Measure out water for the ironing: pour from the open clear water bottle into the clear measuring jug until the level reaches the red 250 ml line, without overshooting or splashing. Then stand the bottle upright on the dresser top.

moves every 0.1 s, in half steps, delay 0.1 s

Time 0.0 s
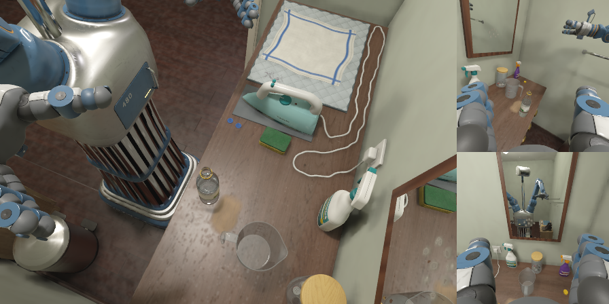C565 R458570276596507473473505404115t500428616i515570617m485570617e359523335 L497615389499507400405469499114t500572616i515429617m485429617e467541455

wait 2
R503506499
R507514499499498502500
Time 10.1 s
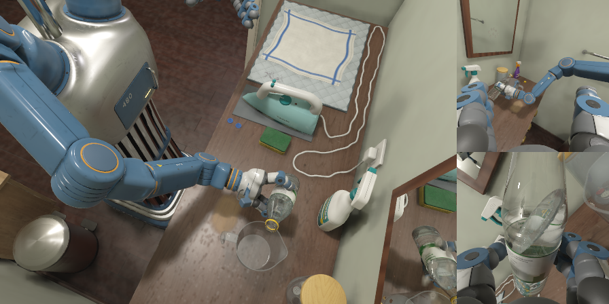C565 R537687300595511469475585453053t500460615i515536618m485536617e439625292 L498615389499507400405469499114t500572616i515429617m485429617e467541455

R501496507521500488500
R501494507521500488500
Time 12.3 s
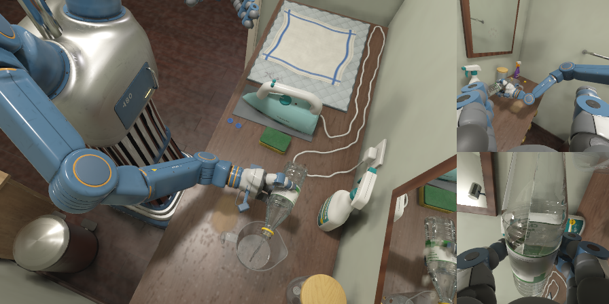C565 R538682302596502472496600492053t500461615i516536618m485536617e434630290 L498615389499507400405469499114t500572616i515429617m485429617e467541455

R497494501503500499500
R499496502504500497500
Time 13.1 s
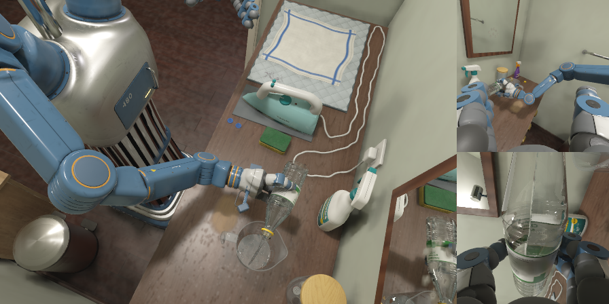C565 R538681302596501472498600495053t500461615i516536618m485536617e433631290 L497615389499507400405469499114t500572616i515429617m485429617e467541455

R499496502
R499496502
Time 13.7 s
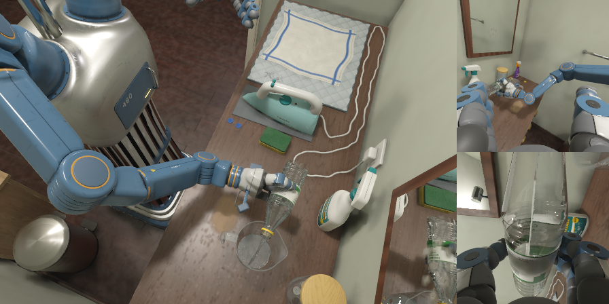C565 R538681302596501472498600497053t500461615i516536618m485536617e433630289 L497615389499507400405469499114t500572616i515429617m485429617e467541455

R500498500501500498500
hold
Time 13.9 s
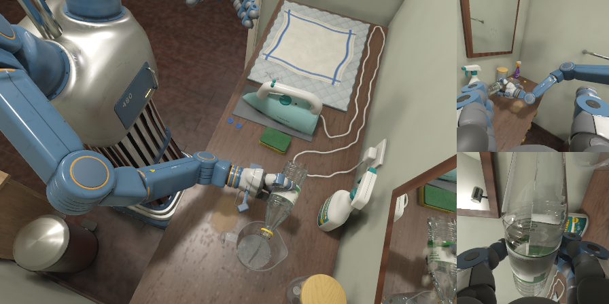C565 R538681302596501472498600497053t500461615i516536618m485536617e433631290 L497615389499507400405469499114t500572616i515429617m485429617e467541455

R500496500
R498496499503500499500
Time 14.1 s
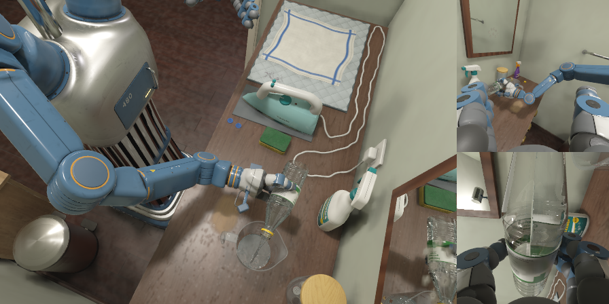C565 R538681302596500472499600498053t500461615i516536618m485536617e433631290 L497615389499507400405469499114t500572616i515429617m485429617e467541455

R497496501
hold
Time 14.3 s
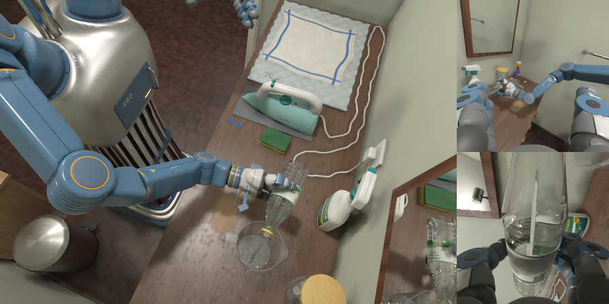C565 R538680302596500472499600499053t500461615i516536618m485536617e433631289 L497615389499507400405469499114t500572616i515429617m485429617e467541455

hold
R500496500501500498500
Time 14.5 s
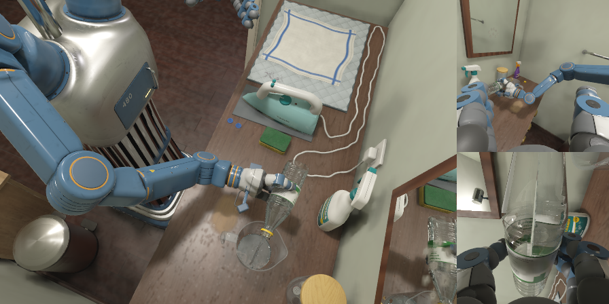C565 R538680302596500472499600499053t500461615i516536618m485536617e433631289 L497615389499507400405469499114t500572616i515429617m485429617e467541455

hold
R500498500503500499500
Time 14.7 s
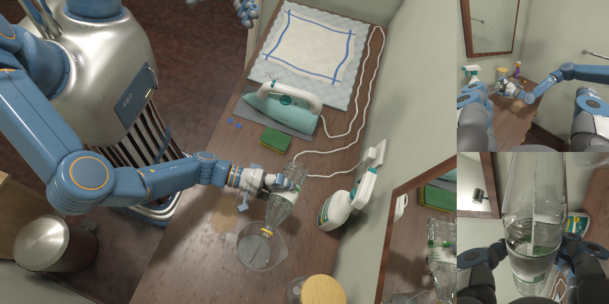C565 R538680302596500472500600500053t500461615i516536618m485536617e433631289 L497615389499507400405469499114t500572616i515429617m485429617e467541455

hold
R497496501
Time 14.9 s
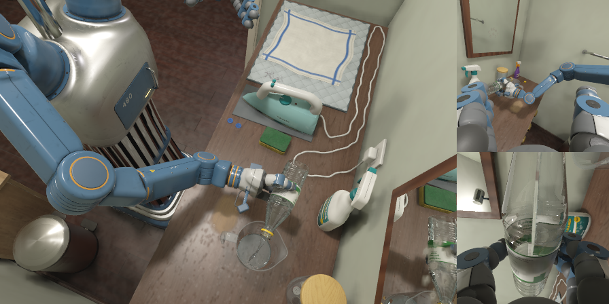C565 R538680302596500472500600501053t500461615i516536618m485536617e433631289 L497615389499507400405469499114t500572616i515429617m485429617e467541455

hold
R498496499501500498500
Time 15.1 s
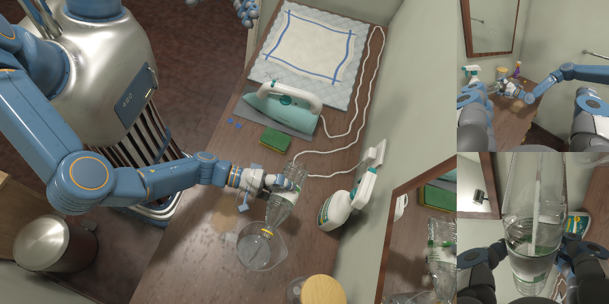C565 R538680302596500472500600501053t500461615i516536618m485536617e433631289 L497615389499507400405469499114t500572616i515429617m485429617e467541455

R500498500
hold
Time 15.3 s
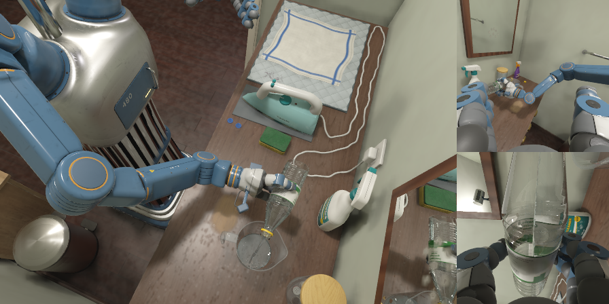C565 R538680302596499472501600501053t500461615i516536618m485536617e433631289 L497615389499507400405469499114t500572616i515429617m485429617e467541455

hold
hold
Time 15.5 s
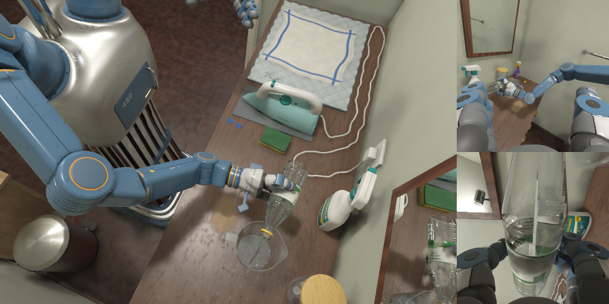C565 R538680302596499472501600501053t500461615i516536618m485536617e433631289 L497615389499507400405469499114t500572616i515429617m485429617e467541455

hold
hold
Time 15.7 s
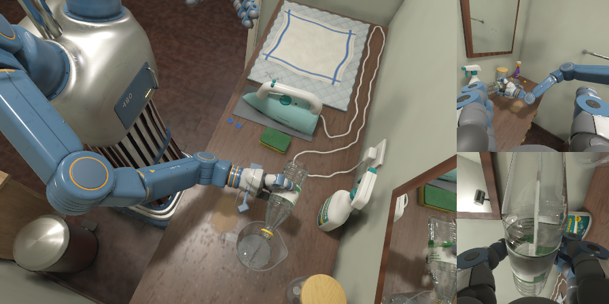C565 R538680302596499472501600501053t500461615i516536618m485536617e433631289 L497615389499507400405469499114t500572616i515429617m485429617e467541455

hold
hold
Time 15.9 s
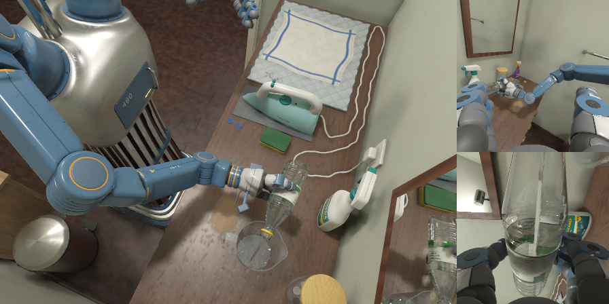C565 R538680302596499472501600501053t500461615i516536618m485536617e433631289 L497615389499507400405469499114t500572616i515429617m485429617e467541455

R498496499502500501500
R498496499503500499500
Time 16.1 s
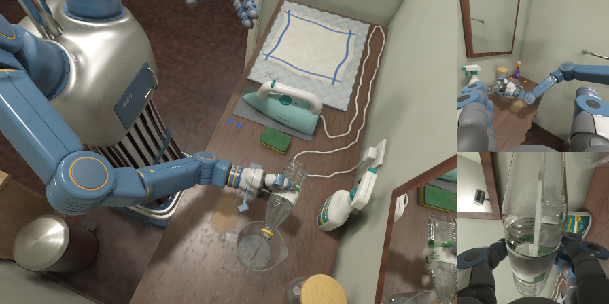C565 R538680302596500472501600501053t500461615i516536618m485536617e433631289 L497615389499507400405469499114t500572616i515429617m485429617e467541455

hold
R499496502503500499500
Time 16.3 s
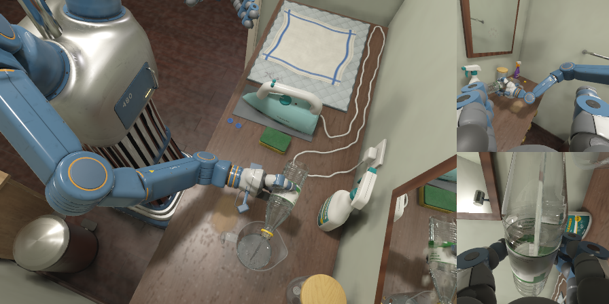C565 R538680302596500472501600502053t500461615i516536618m485536617e433631289 L497615389499507400405469499114t500572616i515429617m485429617e467541455

R499494502503500499500
hold
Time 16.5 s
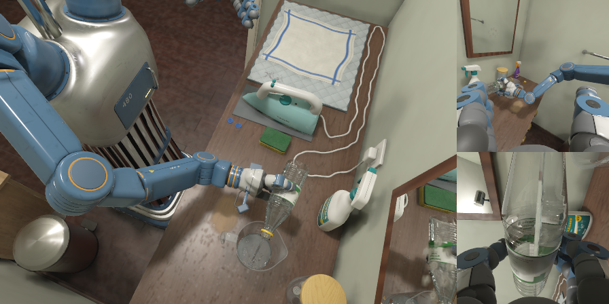C565 R538679302596500472501600503053t500461615i516536618m485536617e432631289 L497615389499507400405469499114t500572616i515429617m485429617e467541455

R498496499501500498500
R498496499503500499500
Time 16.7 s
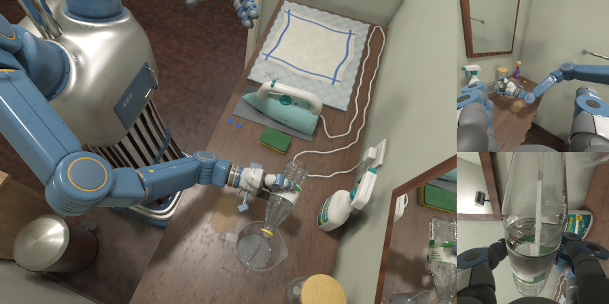C565 R538679302596499472502600504053t500461615i516536618m485536617e432631289 L497615389499507400405469499114t500572616i515429617m485429617e467541455

R498496499503500499500
R500496500
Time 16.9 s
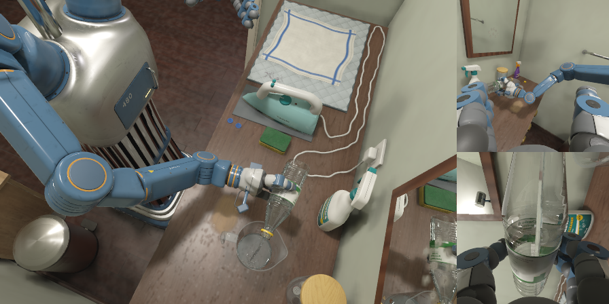C565 R538679302596499472502600505053t500461615i516536618m485536617e432631289 L497615389499507400405469499114t500572616i515429617m485429617e467541455

R500498500
hold
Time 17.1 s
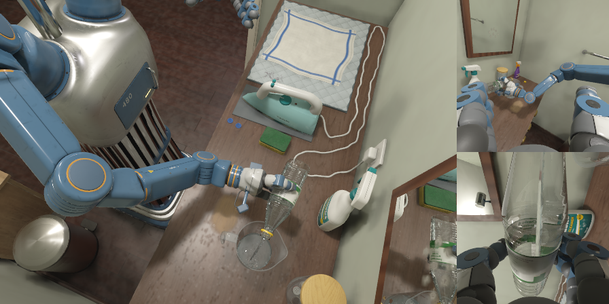C565 R538679302596499472502600505053t500461615i516536618m485536617e432631289 L497615389499507400405469499114t500572616i515429617m485429617e467541455

hold
hold
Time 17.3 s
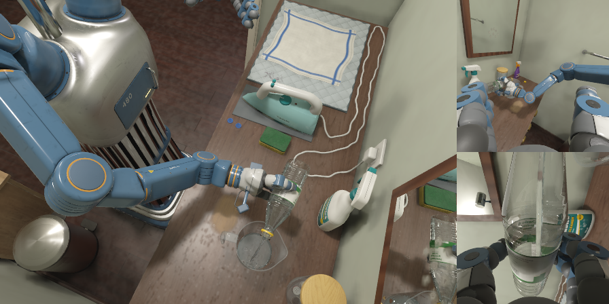C565 R538679302596499472502600505053t500461615i516536618m485536617e432631289 L497615389499507400405469499114t500572616i515429617m485429617e467541455

hold
hold
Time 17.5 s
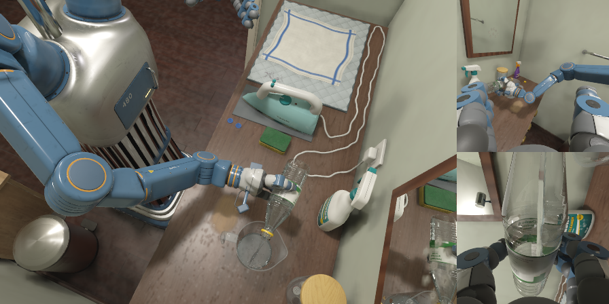C565 R538679302596499472502600505053t500461615i516536618m485536617e432631289 L497615389499507400405469499114t500572616i515429617m485429617e467541455

hold
hold
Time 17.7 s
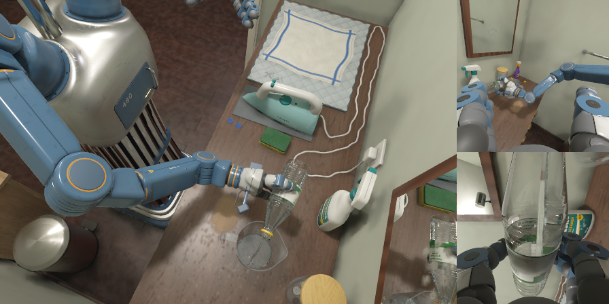C565 R538679302596499472502600505053t500461615i516536618m485536617e432631289 L497615389499507400405469499114t500572616i515429617m485429617e467541455

hold
R498496499501500498500
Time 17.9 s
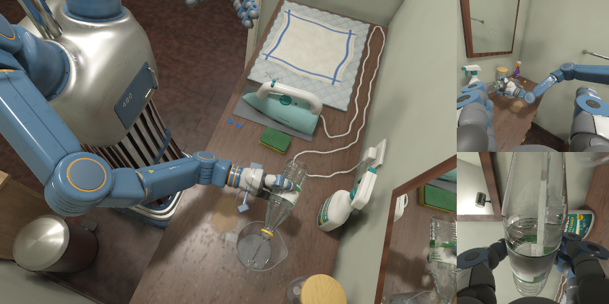C565 R538679302596499472502600505053t500461615i516536618m485536617e432631289 L497615389499507400405469499114t500572616i515429617m485429617e467541455

hold
R499496502503500499500
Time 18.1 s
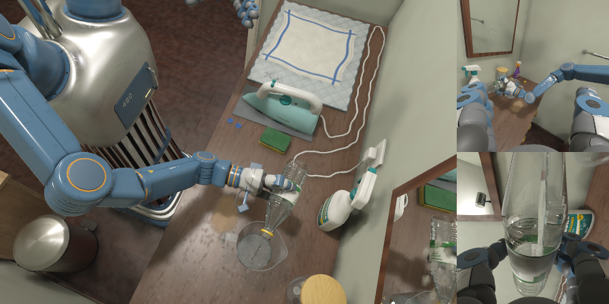C565 R538678302596499472503600505053t500461615i516536618m485536617e432631289 L497615389499507400405469499114t500572616i515429617m485429617e467541455

hold
hold
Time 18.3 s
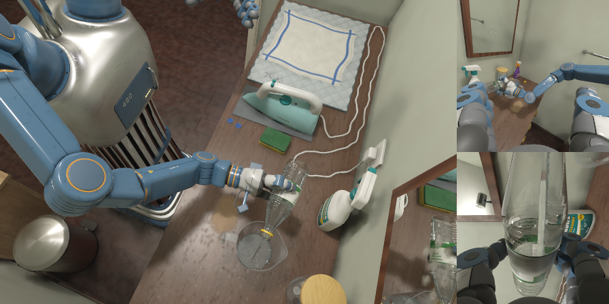C565 R538678302596499472503600507053t500461615i516536618m485536617e432631289 L497615389499507400405469499114t500572616i515429617m485429617e467541455

hold
hold
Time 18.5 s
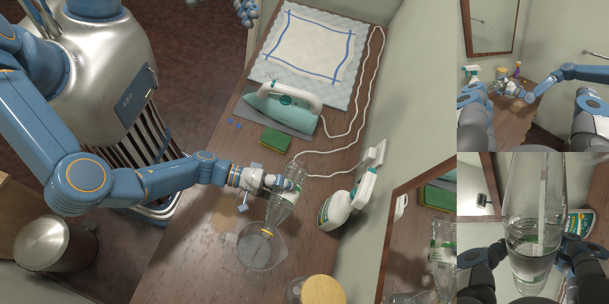C565 R538678302596499472503600507053t500461615i516536618m485536617e432631289 L497615389499507400405469499114t500572616i515429617m485429617e467541455

hold
R498498499
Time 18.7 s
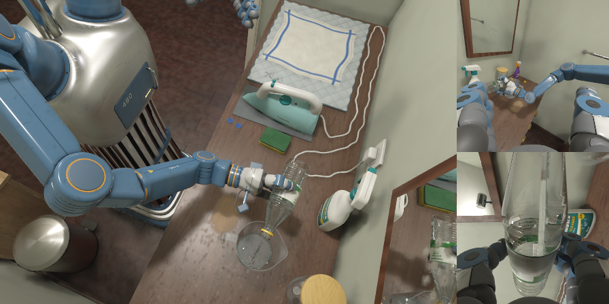C565 R538678302596499472503600507053t500461615i516536618m485536617e432631289 L497615389499507400405469499114t500572616i515429617m485429617e467541455

hold
hold
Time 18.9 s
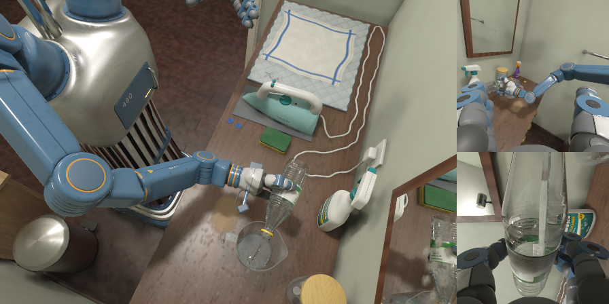C565 R538678302596499472503600507053t500461615i516536618m485536617e432631289 L497615389499507400405469499114t500572616i515429617m485429617e467541455

hold
hold
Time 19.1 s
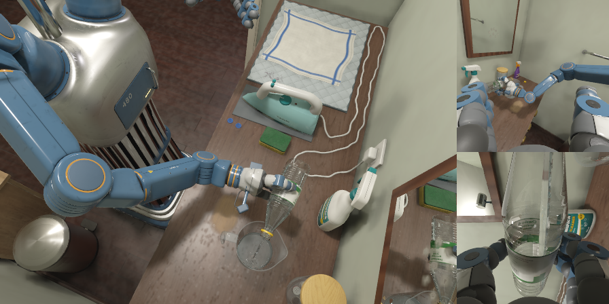C565 R538678302596499472503600507053t500461615i516536618m485536617e432631288 L497615389499507400405469499114t500572616i515429617m485429617e467541455

hold
hold
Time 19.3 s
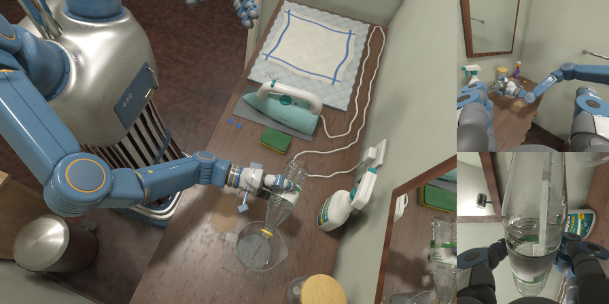C565 R538678302596499472503600507053t500461615i516536618m485536617e432631288 L497615389499507400405469499114t500572616i515429617m485429617e467541455

R500496500501500498500
hold
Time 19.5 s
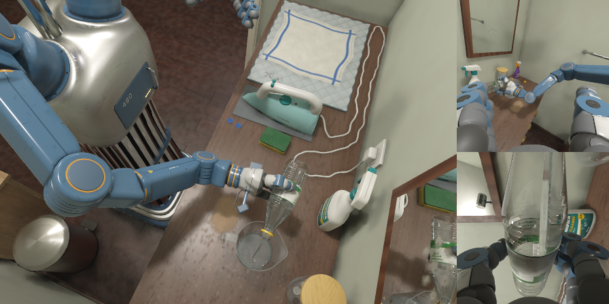C565 R538678302596499472503600507053t500461615i516536618m485536617e432631289 L497615389499507400405469499114t500572616i515429617m485429617e467541455

hold
hold
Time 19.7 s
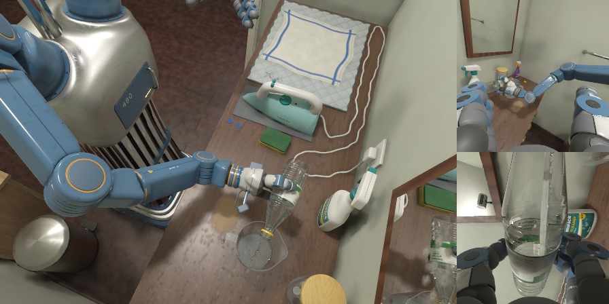C565 R538678302596498472504600507053t500461615i516536618m485536617e432631289 L497615389499507400405469499114t500572616i515429617m485429617e467541455

hold
R499502502497500501500
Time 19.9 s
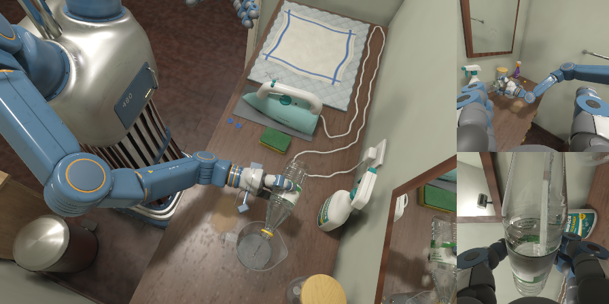C565 R538678302596498472504600507053t500461615i516536618m485536617e432631289 L497615389499507400405469499114t500572616i515429617m485429617e467541455

R499506502494500504500
R499510502490500506500
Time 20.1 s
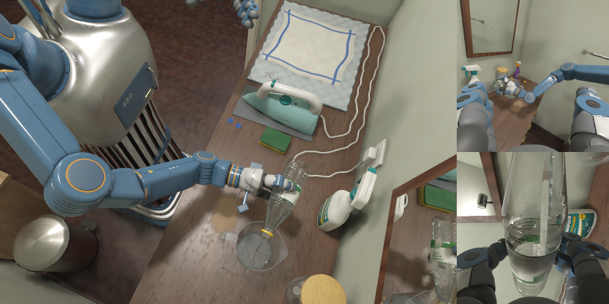C565 R538678302596498472503600506053t500461615i516536618m485536617e432631289 L497615389499507400405469499114t500572616i515429617m485429617e467541455

R501512503485500508500
R501516503480500510500
